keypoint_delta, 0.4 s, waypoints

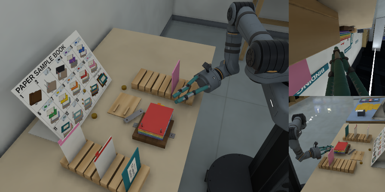R 138 735 700, -83 16 -53, 51 60 -62, 19. Base. Camera 832, 0 72 70, 100 0 0

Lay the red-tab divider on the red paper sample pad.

R480438495520506463529525480
